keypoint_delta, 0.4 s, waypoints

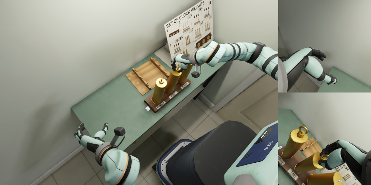R 193 621 441, 0 100 -1, -72 1 69, 11, tips 12 28 104, 21 50 105, 6 53 104. L -142 544 146, -7 64 76, 100 0 9, 66, tips 13 0 105, 20 -79 106, 5 -79 105. Base. Camera 866, 2 89 46, 100 -2 0

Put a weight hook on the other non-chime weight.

R499500498483500505518499501t501505498i499497500m500497499 L501500500504499501495499501t500500500i500500500m500500500 B500499500
